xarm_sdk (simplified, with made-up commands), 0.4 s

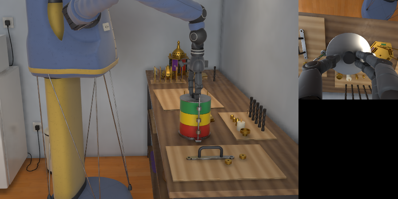R 666 -348 206, 0 1 -100, -25 97 1, 42, tips 0 -33 176, 15 32 178, -15 31 177. Base. Camera 753 -2024 677, -17 94 -29, 98 18 0
arm.set_servo_cartesian([666.2, -348.5, 206.4, 179.2, 0.2, -165.7])
arm.set_gripper_position(234)
arm.move_thumb(0.0, -33.2, 176.3)
arm.move_index(15.2, 31.7, 178.1)
arm.move_middle(-15.2, 30.8, 177.4)
base.move(0.0, 0.0, 0.0)

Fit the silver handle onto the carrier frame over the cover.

arm.set_servo_cartesian([665.3, -350.0, 223.9, 179.5, 0.3, -165.2])
arm.set_gripper_position(251)
arm.move_thumb(0.0, -34.6, 176.2)
arm.move_index(15.2, 33.4, 178.0)
arm.move_middle(-15.2, 32.9, 178.4)
